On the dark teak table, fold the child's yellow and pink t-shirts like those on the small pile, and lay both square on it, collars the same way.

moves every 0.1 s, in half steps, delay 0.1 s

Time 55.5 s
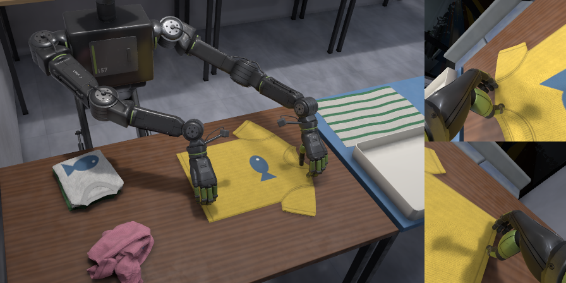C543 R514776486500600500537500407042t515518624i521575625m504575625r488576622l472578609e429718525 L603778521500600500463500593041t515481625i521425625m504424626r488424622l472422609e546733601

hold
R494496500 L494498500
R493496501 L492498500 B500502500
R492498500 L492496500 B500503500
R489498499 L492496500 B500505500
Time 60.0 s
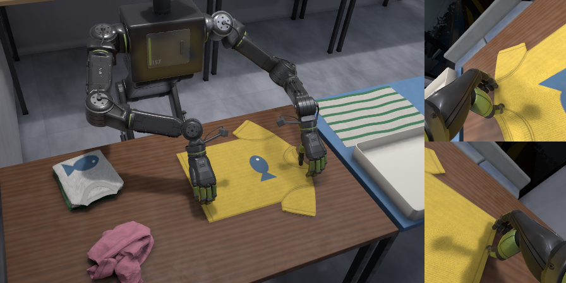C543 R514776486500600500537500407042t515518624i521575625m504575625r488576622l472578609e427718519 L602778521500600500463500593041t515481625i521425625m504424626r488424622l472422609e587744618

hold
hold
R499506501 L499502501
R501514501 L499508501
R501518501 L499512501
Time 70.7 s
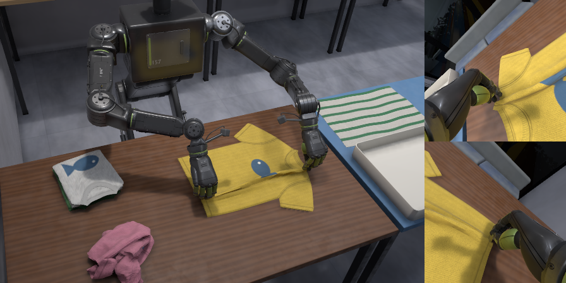C543 R515775486500600500537500407000t516554618i521557626m505550623r488549622l472551610e428718519 L603774521500600500463500593000t515436617i523452625m505458622r488453622l472451609e588743618

R497476500 L499476501
R497486500t504521485i499476489 L499486501t500521508i499498500m499492503r500496500l501496500
Rt503515490i499480492m500495498
Rt502508494i500485495m499498499 Lt499520508i500499498m498491502
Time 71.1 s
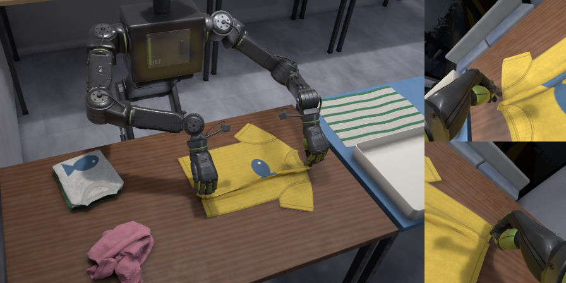C543 R515771486500600500537500407000t516554618i521558626m505550623r488551622l472553610e428715518 L603770521500600500463500593000t514437618i523451625m504458621r488451622l473449609e589741617

Rt500500498i500489497m499500500 Lt500515507i500501498m498492503
Rt499492501i499495499m499502501 Lt499517507i501499498m498492503
Rt499488504i499499501m500503502 Lt499521507i501497499m498492503
Rt499490503
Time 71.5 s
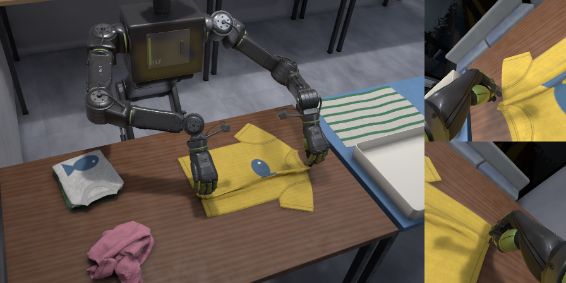C543 R515771486500600500537500407000t515548619i523555626m504551624r488551622l472553610e428715518 L603770521500600500463500593000t514438619i523453621m504455621r488449622l473447609e589741617

Lt498519507i501497500
Rt500506498i499494497m500499499 Lt498514506i502498501m499494503
Rt501506499i499495498l500501500 Lt498515505i502498501r500499500l500499500
R499500501t500501501i499500499m500501500r500503500l500503500 L497498503t497518506i502498500m499491503r500497500l499497500
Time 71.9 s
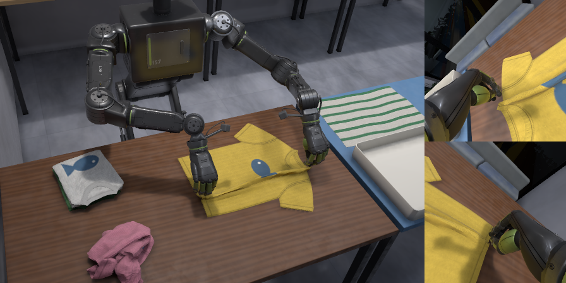C543 R515771486500600500537500407000t514544620i522552626m504552625r488551622l472553610e428715518 L603770521500600500463500593000t514441620i524453621m503454621r488449622l473447609e589741617

R497502503t500488503i501510501m500509501r500511500l500510500 L497500503t496526507i503489502m498485503r499491500l499492500
R498504504t500485503i501511501m500509501r500511500l500508500 L497502503t497524506i502483502m498484502r500492499l500489500
R498504504t500483502i500514500m500513500r500509499l500513500 L496504504t496526505i502486502r500491500l500492500
R499506501t500487501i499511500m500511500r500510500 L494504505t498522502i501485501m500485501r501491500l500491500
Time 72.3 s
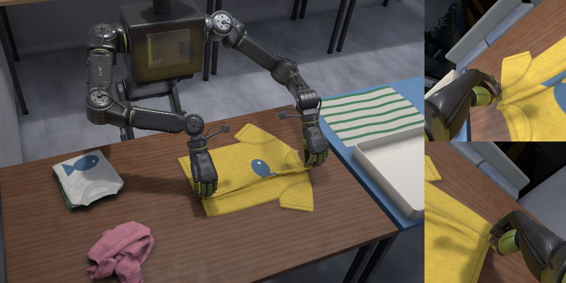C543 R515772486500600500537500407016t514531624i522564627m504562625r488562622l472563610e428716518 L602771521500600500463500593009t512463626i526439622m502439623r487440621l472437609e589741618

R499506501t500491500i499508499m500509500r500510500l501509500 L496504504t500511500i498495501m501494501r500494500l500494500
R497506503t500489500i499510499m500511500r500514500l501512500 L496504504t502516499i498486501m501487501r500485500l499485500
R497504503t501492501l500511500 L496504504t502511499i498490501m501490501r500489500l500488500
R499504501 L497504506i498491501r500490500
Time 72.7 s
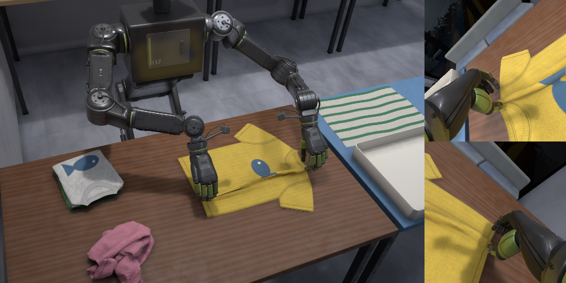C543 R515774486500600500537500407042t514519624i521575625m504575625r488576621l473577610e428717519 L602773522500600500463500593040t513481626i525425624m503425625r488426622l471423610e588742619

R499504501 L497504503t501503499i498497501m501497500
R497506503 L497504503i498499501
R497506503 L497506503
R499506501 L497506503t501500500
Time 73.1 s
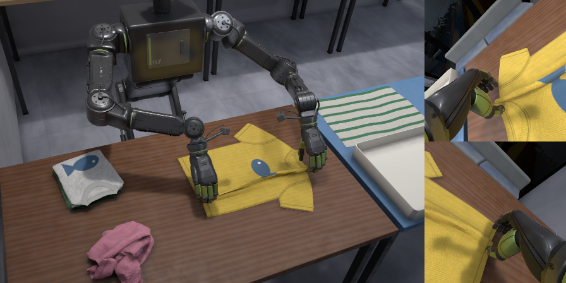C543 R515775486500600500537500407045t515516625i521577625m504577625r488578621l472580610e428717519 L602774522500600500463500593046t513484625i523422625m503423625r488422622l472421610e588742619

R499504501 L497506503i499501500
R499504501 L497504503t501500500
R496504501 L497502503
R496502501 L497502500
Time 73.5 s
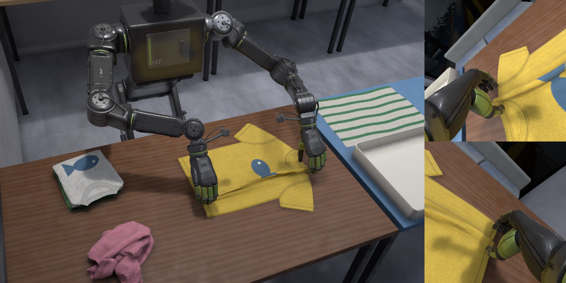C543 R515777486500600500537500407045t515516625i521577625m504577625r488578621l472580610e428718519 L602776523500600500463500593046t514484625i521423625m504423625r488422622l472421610e588743620

L497500500
R499498501
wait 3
R499502501 L499500501
R499508501 L499506501
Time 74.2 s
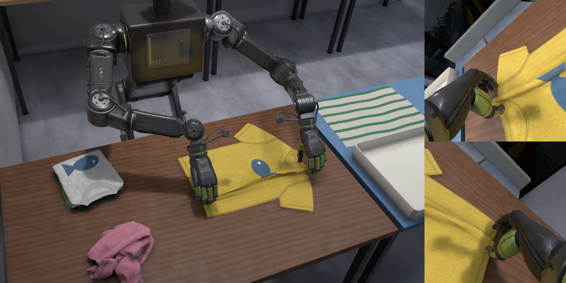C543 R515777486500600500537500407045t515516625i521577625m504577625r488578621l472580610e428718519 L602776523500600500463500593046t514484625i521423625m504423625r488422622l472421610e588743620

R497514500 L499512501
R497516500501500501500 L497516500503500500500
R499518501 L497518500
R499518501503500500500 L499516501503500500500
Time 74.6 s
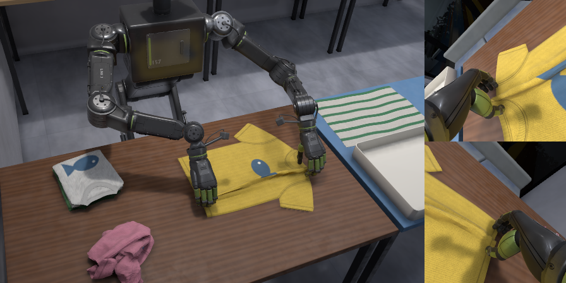C543 R514781486499600501537501407045t515516625i521577625m504577625r488578621l472580610e429720519 L602780523500600501463499593046t514484625i521423625m504423625r488422622l472421610e587744620

R499514501 L499512501
R499508501 L497508503
hold
Rm500501500 L499500501i500500501
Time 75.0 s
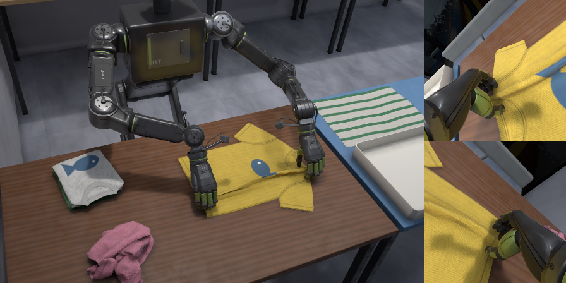C543 R515783486499600502537502407045t515516625i521577625m504576625r488578621l472580610e429721520 L602782523499600502463498593046t514484625i521423625m504423625r488422622l472421610e587745620

hold
Rm501501501
Rt500502500r500496500l500496500 Lt501497499i500502500m500503500r500503500l500502500
Rt500506499i500498500m500500501r500494500l500494500 Lt501494499m501500500r500506500l500505500
Rt500509499i500496500m500499500 Lt500498500m500503501r500502500l501502500
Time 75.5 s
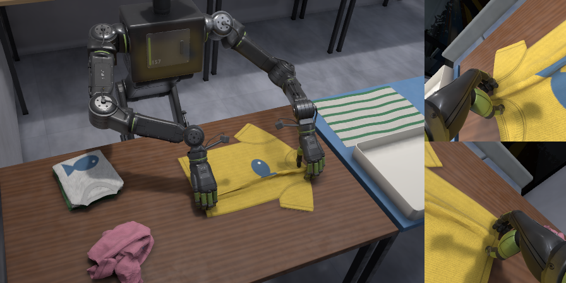C543 R515783486499600502537502407045t515517625i521577625m504577625r488576621l472578610e429721520 L602782523500600502463498593043t515482624i521424626m504424625r488424622l472422610e587745620

Rt500508499 Lt500497500i500503500m500500501r500504500l501504500
Rt500506499i500497500m500498500r500498500l500498500 Lt500494499i499505499m500501500r500503500l500503500
Ri500497500m500497500r500497500l500497500 Li499505499m500501499r500504500l500504500
Lt500495499i500504499m500502499r500503500l500503500
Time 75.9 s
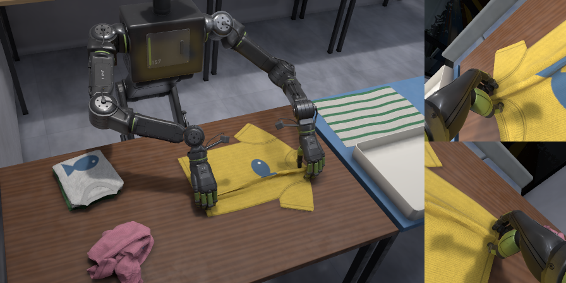C543 R515783486499600502537502407033t515526623i521573625m504575625r488571621l472573610e429721520 L602783523500600502463498593034t515475624i521428625m504425625r488429622l472427610e587745620

Rt500503500i500497500m500498500r500498500 Lt500497500i500503500
Rm500498500r500498500l500498500
Rt500503500i500497500m500498500 Lt500498500i500503500m500501500r500502500l500502500
Rt500503499m500498500r500498500l500498500 Lt500497500i500503500m500502500r500502500
Ri500497499m500498500r500498500l500498500 Lr500502500l500502500
Rt500503499m500498500r500498500 Li500502500m500502500r500502500l500502500
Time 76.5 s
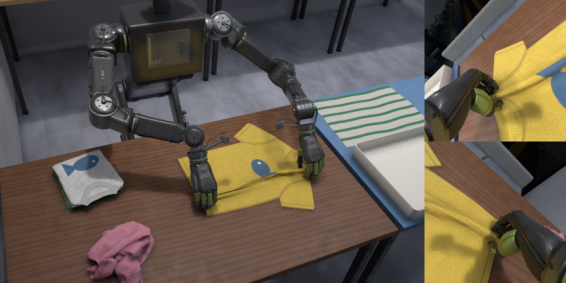C543 R515784486499600502537502407025t516530623i521570625m504571625r488568621l472570610e429721520 L602783523499600502463498593027t515471623i521431625m504428625r488432622l472430610e587745620

Rt500502500l500498499 Lt500498499i500503500m500502500r500502500l500502500
Ri500499500 Lm500502500r500502500l500502500
Lt500498500m500502500
Ri500499500m500499500r500499500 Li500502500r500501500l500502500
Rt500501500i500498500 Lm500501500r500501500
Rm500499500l500499500 Lt500498500i500502500m500502500r500502500l500502500
Rr500499500 Li500502500
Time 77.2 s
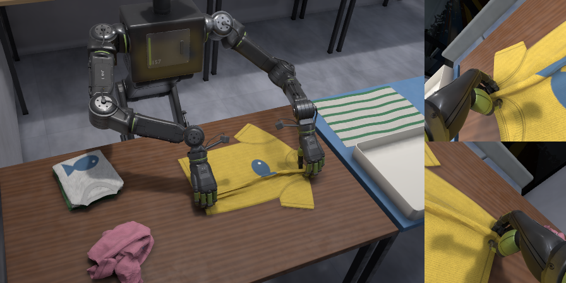C543 R515784486499600502537502407020t516532623i521567625m504569624r488565621l472567609e429721520 L602783523499600502463498593019t516468623i521435625m504432624r488436622l472434610e587745620

Rt500501500m500499500 Lt500497499m500502500r500502500l500502500
Ri500499500r500499500 Li500502499r500502500
Rt500501500 Lm500501500
Rt500501500m500499501l501499500 Li500502500
Ri500499500r500499500
Rt500502500
Ri500498500m500499500r500499500l500499500 Lt500499500m500501500l500501500
Rm500499500r500499500 Li500501500
Rt500502500i500498500m500498500r500498500l500498500 Lr500501500
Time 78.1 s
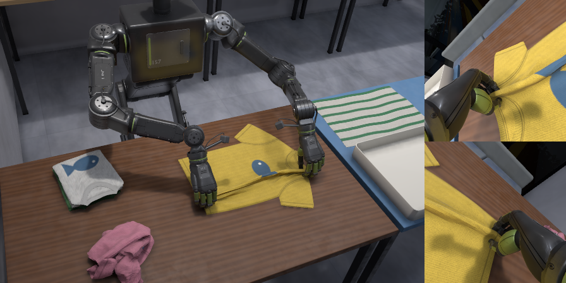C543 R515784486499600502537502407015t516535623i521564625m504565625r488562621l473564609e429721520 L602783523499600502463498593014t516466623i521438625m504434624r488439622l472437610e587745620

Lt500498500m500501500
Ri500498500 Li500502500l500501500
Rt499502500i500498500m500499500r500499500l500499500 Lr500501500
Rm500499500 Lm500501500
Rt500502499m500498500r500498500l500498500 Lt500498500r500501500l500501500
Rt500502499i500498499 Li500502500r500501500
Lm500501500
Ri500498500 Lt500498499r500501500l501501500
Lt500497499i500502499m500502500r500502500
Ll500501500
hold
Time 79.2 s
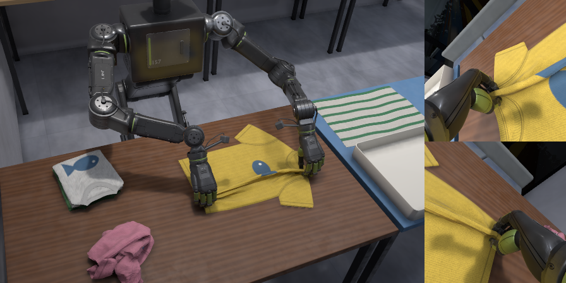C543 R515784486499600502537502407010t516537623i521561625m504563624r488559621l473561609e429721520 L602783523499600502463498593008t516463623i521441624m504438624r488442622l472440610e587745620

Rt500501500
hold
Rm500499500
Rt500502500r500499500l500499501
Ri500498500
Rl500499500
Rm500499500r500499500l500499500
Rt500502499i500498499l500499500
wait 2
Rt500502500
hold
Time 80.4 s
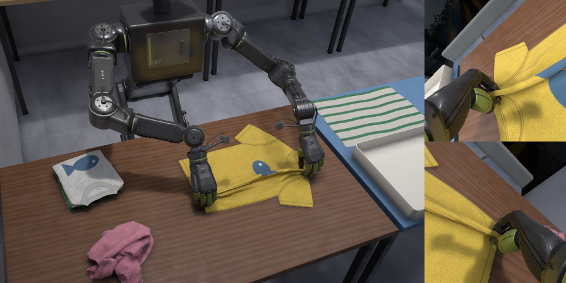C543 R515784486499600502537502407007t516539623i521560624m504561624r488558621l472559609e429721520 L602783523499600502463498593008t516463623i521441624m504438624r488442622l472440610e587745620

hold
Rt500503499i500498500m500499500 Lt500497500i500502500
Rt500506498i500497499m500498500r500499500l500499500 L499496501t500495499i500503500m500501500
R499496501i500496499 Ll500501500
L497494500t500495498i500504499m500502500r500501500l500502500
R497496500 Lt500495499i500505499m500503500
R497494500t501505498 L497494500
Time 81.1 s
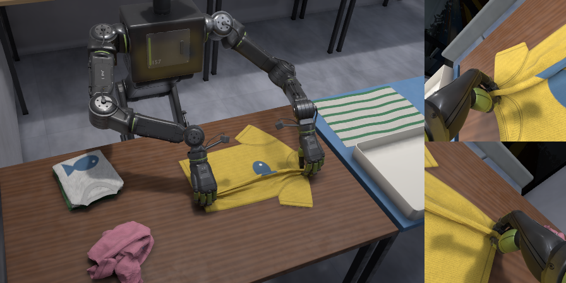C543 R515783486499600502537502407004t516541622i521559624m504560624r488557621l472559609e429721520 L602782523499600502463498593005t516460622i521441625m504439625r488443622l472441610e587745619

R499492501i500496499r500499501 L499492501r500501500l501501500
R499490501 L499490501t500494498i499505498m500502499r500502500l501502500
R497486503m500498500 L499484501i499506498m500503499
R496482501 L499480501r500502500
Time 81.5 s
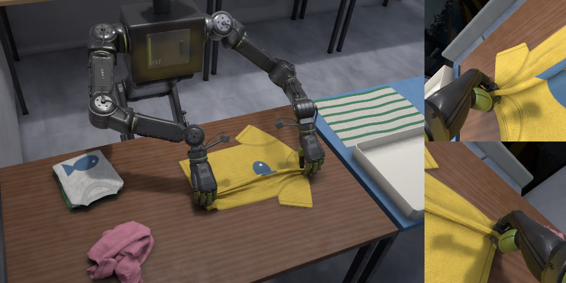C543 R515782486499600502537502407003t516541622i521559624m504560625r488556622l472559609e429720519 L602781523499600502463498593004t516460623i521442625m504440625r488444622l473443610e587744619

R497476500 L499474501
R499470501l500499500 L497470500
R499466501 L497466500
R499466501 L499464501
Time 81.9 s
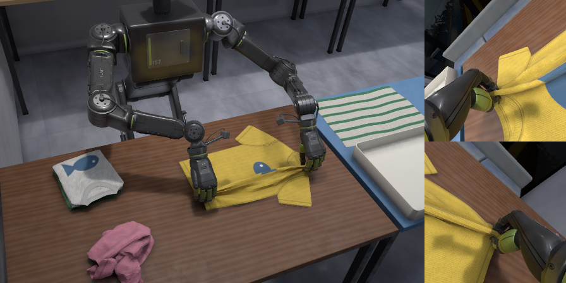C543 R515778486499600502537502407003t516541622i521559624m504559625r488556622l472558609e429718519 L602777523499600502463498593003t515460623i520442625m504441625r488446622l473444610e588743619

R499464501 L499462501
R497464503 L499464501
R496468501 L497468503
R497472500 L497472503
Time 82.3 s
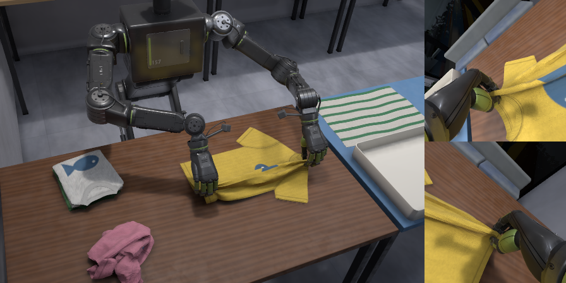C543 R515771487499600502537502407003t516541622i521559624m504559625r488556622l472558609e428715518 L602770523499600502463498593003t515460623i520442625m504441625r488446622l473444610e589741618

R497480500 L497478500
R499486501 L497486500
L497492500
hold
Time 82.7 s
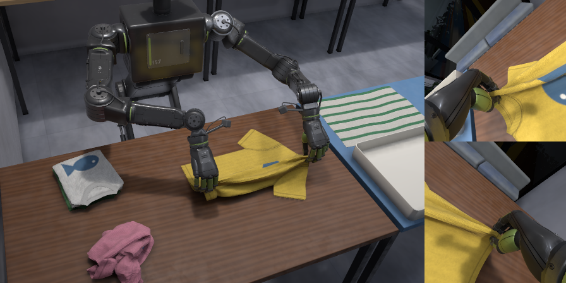C543 R515766486499600502537502407003t516541622i521559624m504559625r488556622l472558609e428712518 L602765523499600502463498593003t515460623i520442625m504441625r488446622l473444610e589739617

L499496501
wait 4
R496488501 L499488501
R496478501 L497478500
R497464500496500498500 L497466500496500498500
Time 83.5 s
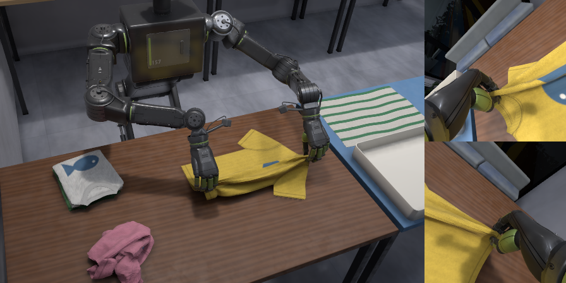C543 R515766486499600502537502407003t516541622i521559624m504559625r488556622l472558609e428712518 L602764523499600502463498593003t515460623i520442625m504441625r488446622l473444610e590739617

R497456500 L497456500
R496448498496500498500 L499448499496500498500
R493444495494500497500 L499444496493500498500
R493446495494498497500 L499444496494500497500t501494498
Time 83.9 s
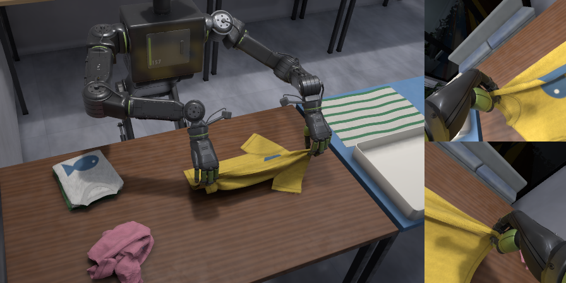C543 R514757486500600499537499407003t516541622i521559624m504559625r488556622l472558609e427707517 L602756522500600500463501593003t515460623i520442625m504441625r488446622l473444610e590736615

R492444494493500498500 L497442494494500497500
R492444494493500498500 L496444493494502497500
R492446494494500497500 L498446491494500497500
R490446492494500497500e497484500 L498446491493500498500
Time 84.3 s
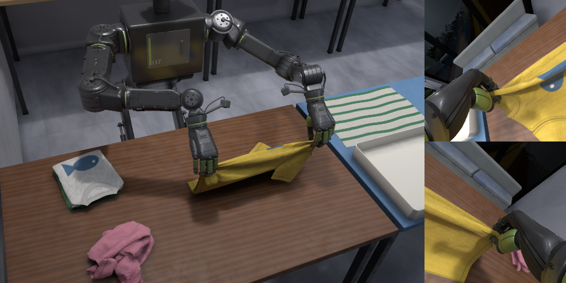C543 R513745484502600495537494407003t516541622i521559624m504559625r488556622l472558609e425702517 L602744520502600495463505593003t516460623i520442625m504441625r488446622l473444610e591733613

R489448491494500497500 L498446491493500498500
R491448490493500498500 L496446490494500497500
R489446488493500498500 L495446488494500497500
R487446485494502497500 L491446487492502497500
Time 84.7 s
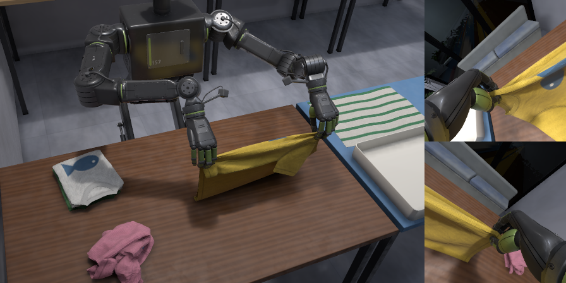C543 R512733481504599489537489408003t516541622i521559625m504559625r488556622l472558609e423696517 L602731518504599490463511592003t516460623i520442625m504441625r488446622l473444610e591728607

R485446484494502497500 L488446484492502497500
R484446482492500497500 L485444481493500495500
R482448481492500497500 L485446478494500497500
R481450479493500498500 L484448477493500498500
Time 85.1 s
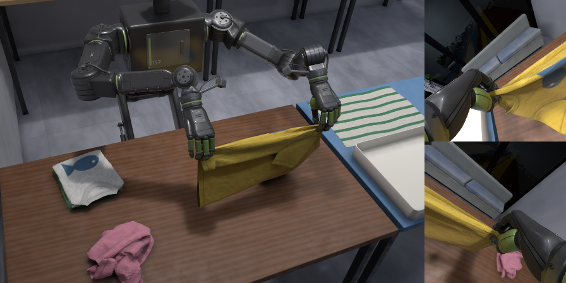C543 R509721477506599484536483408003t516541622i521559625m504559625r488556622l472558609e421691518 L600720513506599485464517592003t516460623i520442625m504441625r488446622l473444610e590723601

R483450478493502498500 L484450477492500497500
R483452478493502495500 L483452475493500495500
R481454476493500495500 L483454475493502495500
R481456474493500498500 L481456474492502497500e491474476
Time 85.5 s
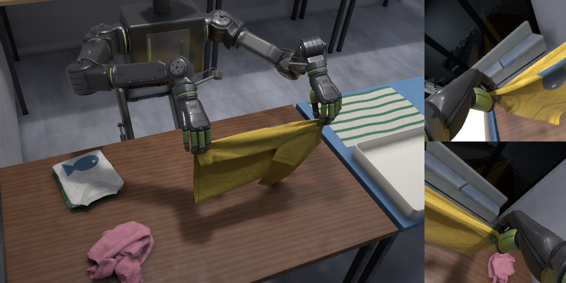C543 R506711472508598479535478409003t516541622i521559625m504559625r488556622l472558609e418687519 L597710507508598480465522591003t516460623i520442625m504441625r488446622l473444610e588718595

R484458474493500498500t500505499 L483458472493500498500
R486462472492500497500 L487460471493500498500
R484464471492500497500 L486462467492500497500
R483464467492500497500i499495499r500499500 L486462464492500497500
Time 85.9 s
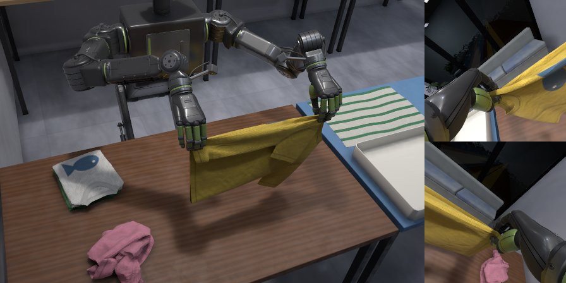C543 R503702465510596474534472410002t516542623i521559625m504559625r488556622l472558609e417685519 L594701500509596474466527590003t516460623i520442625m504441625r488446622l473444610e585713589

R485466462493502495500t500505498m500498499l500499500 L486466461492500497500
R486468461493500495500 L486468458492500497500
R488470460492500497500t500506498 L488468457493500495500
R486472461492500497500 L488472460493500495500
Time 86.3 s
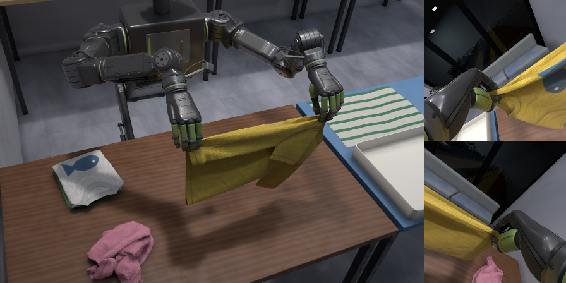C543 R501696456512594469533467412002t516541623i521559625m504558625r488555622l472557609e418683520 L591695491511594469467533588003t516460623i520442625m504441625r488446622l473444610e580708582

R487476465493500498500 L489476464493500498500
R491482473496500498500 L491482473494500500500
R495488483496500498500 L494488481496500498500
R496492493r500499500 L498492491
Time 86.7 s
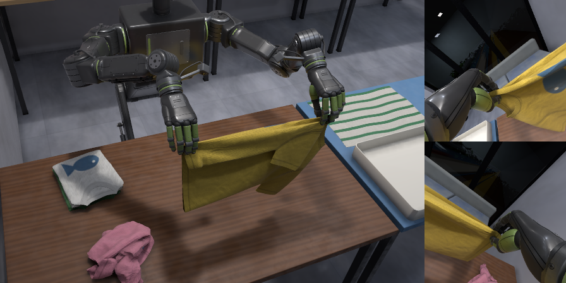C543 R499691449513593466533463413002t515542623i521559625m504558625r488555622l472557609e419682520 L589690483512593466467537587003t516460623i520442625m504441625r488446622l473444610e576704578

hold
hold
hold
hold
